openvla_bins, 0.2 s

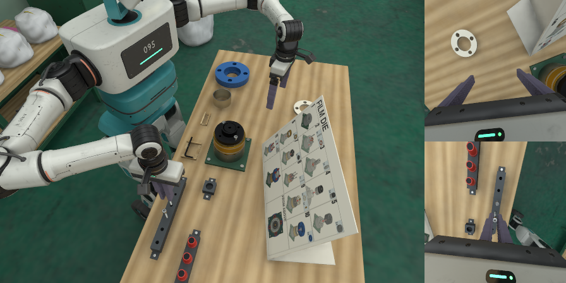R -135 159 784, 3 61 79, -97 -18 18, 12. L 246 -178 1011, 3 61 79, -50 69 -52, 124. Base. Camera 824, -3 -61 -79

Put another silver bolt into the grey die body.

132 110 116 129 131 134 0 128 128 128 128 128 128 248 128 128 128
